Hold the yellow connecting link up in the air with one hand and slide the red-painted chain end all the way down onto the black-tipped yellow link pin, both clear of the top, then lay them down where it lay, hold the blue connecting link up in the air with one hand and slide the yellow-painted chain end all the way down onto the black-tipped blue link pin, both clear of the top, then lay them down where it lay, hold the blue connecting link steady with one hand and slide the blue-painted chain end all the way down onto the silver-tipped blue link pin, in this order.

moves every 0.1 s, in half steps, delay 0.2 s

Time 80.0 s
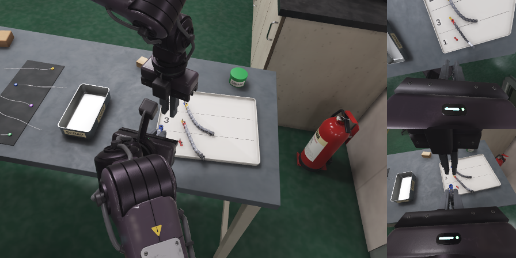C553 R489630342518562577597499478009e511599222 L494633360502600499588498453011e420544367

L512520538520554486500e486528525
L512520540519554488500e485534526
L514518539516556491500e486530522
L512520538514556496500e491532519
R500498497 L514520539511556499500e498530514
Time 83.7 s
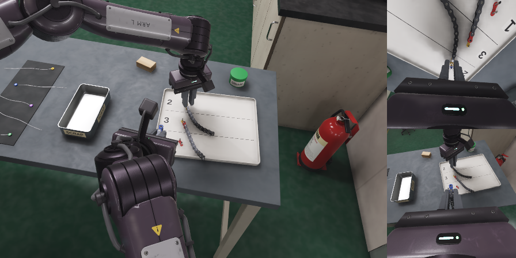C553 R489630342518562577597499477009e511599222 L506669399500600500409500458011e441574362

hold
L497498497500500500489
hold
hold
hold
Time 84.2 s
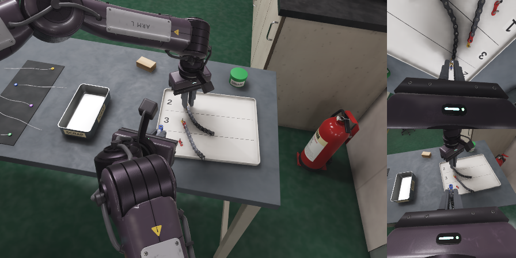C553 R489630342518562577597499478009e511599222 L506669399500600500409500458011e441574362

hold
hold
L497474495
L498450493
L501432484
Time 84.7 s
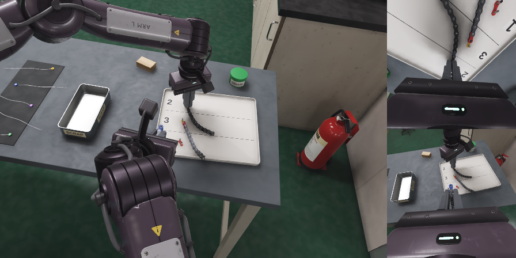C553 R489630342518562577597499478009e511599222 L506669399500600500409500458002e441574362

L503422473
L507414466
L508414464
L508414461500494500500
L505420459500486500500
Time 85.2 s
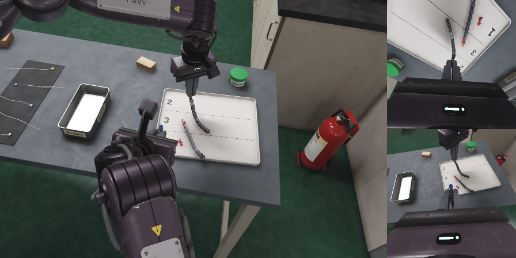C553 R489630342518562577597499478009e511599222 L508651394500600500409501458002e439562362

L498440463499468501500
L491464465499452501500
L490482469500444500500
L486492474500442500500
L487496475500442500500
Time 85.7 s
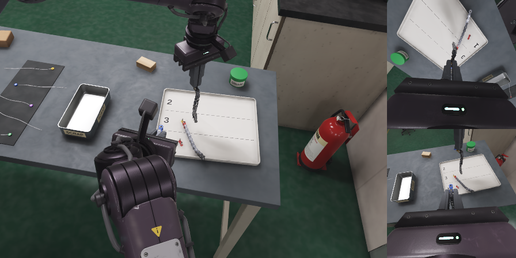C553 R489630342518562577597499478009e511599222 L509633385500600500421500438002e437553359

L487496475500442500500e492500506
L486496474500442500500e492492503
L487496475500442500500e492494503
L487498475500442500500e495500503
L487498475500440500500e494496500
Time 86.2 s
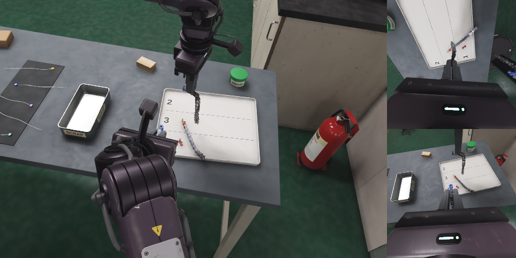C553 R489630342518562577597499478009e511599222 L506632378500600500467500406002e433551362

L487496475500440500500e494494500
L487496475500442500500e494492500
L487498475500442500500e496498502
L487496475500442500500e496498502
L487496475500442500500e494494500
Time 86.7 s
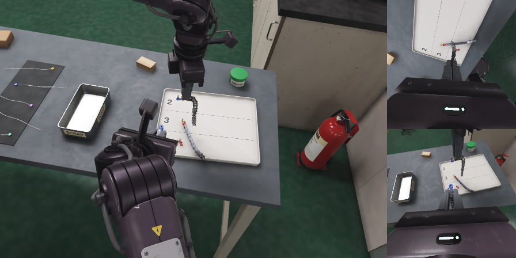C553 R489630342518562577597499478009e511599222 L503632372500600500523500403002e429549364

L487496472500442500500e496498502
L486498471500446500500e494496500
L484498470500450500500e494494500
L481498464500456500500e493500505
L479498457500462500500e493496502
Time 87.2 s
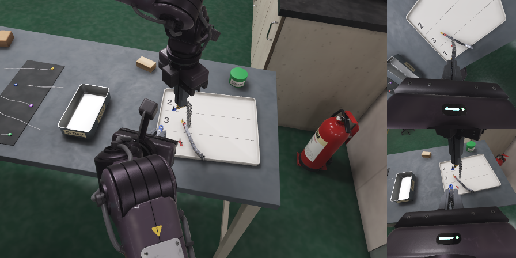C553 R489630342518562577597499478009e511599222 L500631365500600500570500429002e426547365

L478498456500470500500e493488496
L479496460500480500500e494492498
L487496475500490500500
L495498490
hold
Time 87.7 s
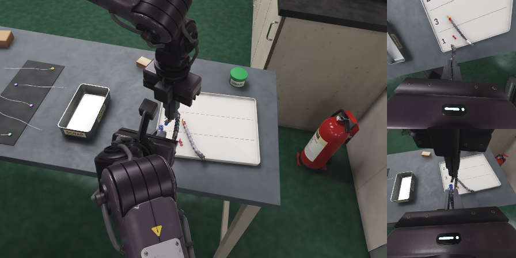C553 R489630342518562577597499478009e511599222 L494631355500600500589500455002e422545366

hold
hold
hold
L500498497
hold
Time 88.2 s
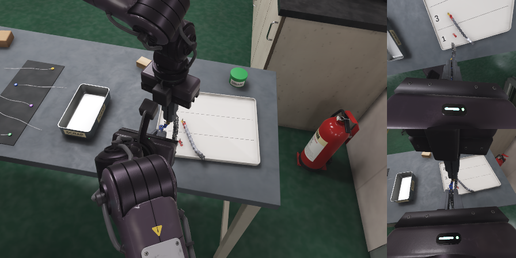C553 R489630342518562577597499478009e511599222 L494631354500600500590500457002e422545366

hold
hold
hold
R499498499
R502496510 L499498499
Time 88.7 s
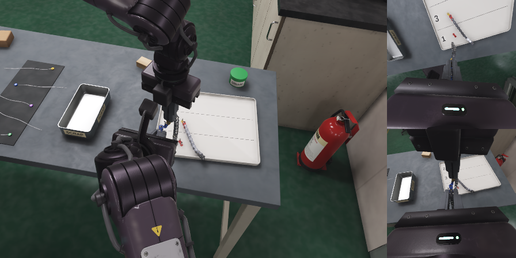C553 R489630342518562577597499478009e511599222 L494631354500600500590500456002e422545366

R505496518
R507498519
R505500515
R502498507500500500500
hold
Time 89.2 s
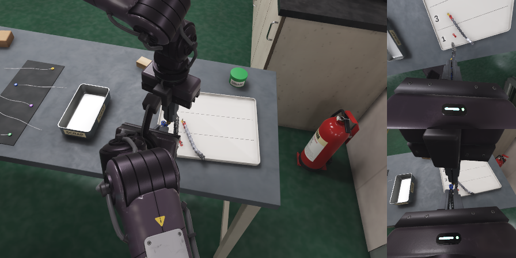C553 R491630345518562577597499478009e511599224 L494631354500600500590500456002e422545366

hold
hold
hold
hold
hold
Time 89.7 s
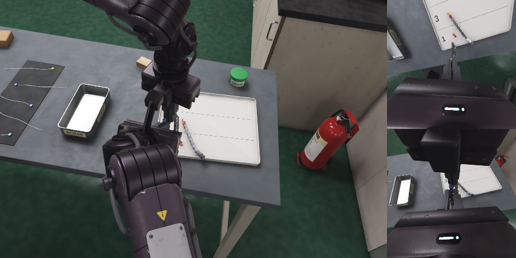C553 R491630346518562577597500478009e511599225 L494631354500600500590500456002e422545366

R499500499499500501500
hold
R501500499497500500500
hold
hold
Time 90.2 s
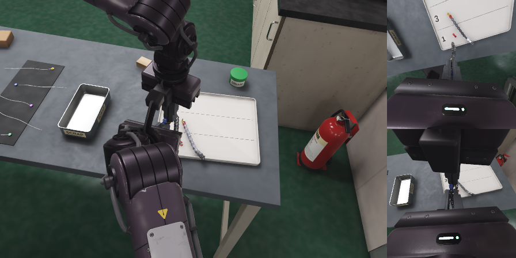C553 R491630347518563576597500478009e510599226 L494631354500600500590500456002e422545366

R497496497
hold
hold
hold
hold
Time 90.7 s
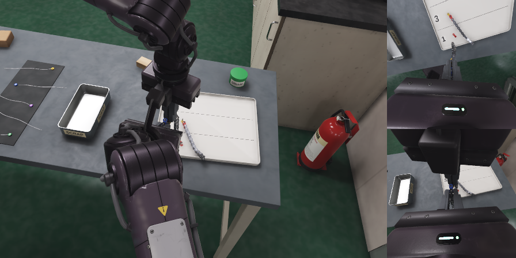C553 R491630347518563575597500478009e510598227 L494631354500600500590500456002e422545366

hold
hold
hold
hold
hold
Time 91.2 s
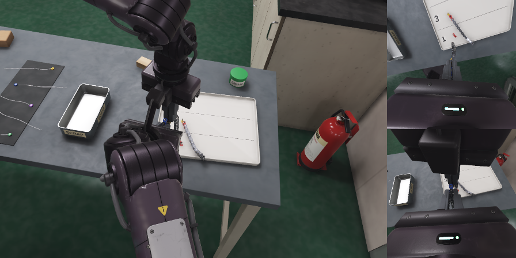C553 R491630347518563575597500478009e510598227 L494631354500600500590500456002e422545366

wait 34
R500502497
R500506497
hold
hold
hold
hold
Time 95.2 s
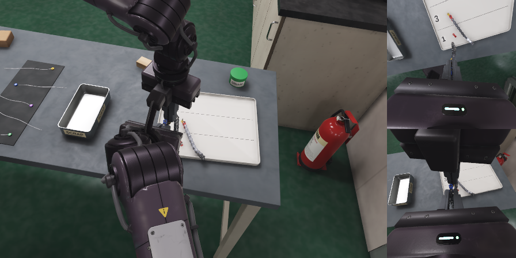C553 R491631347518563575597500478009e510599226 L494631354500600500590500456002e422545366

hold
R499504499
R497510497
R498512496
R498510496
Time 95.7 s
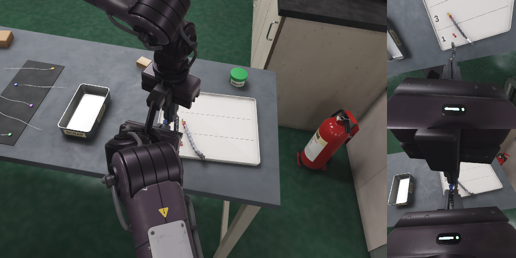C553 R491632347518563575597500478009e510599226 L494631354500600500590500456002e422545366

R499506499
R499500499
hold
hold
hold
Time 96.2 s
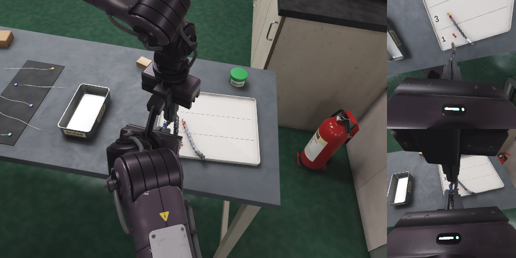C553 R491634347518563575597500477009e510600225 L494631354500600500590500456002e422545366

hold
R499498499500500500513
hold
hold
hold
hold
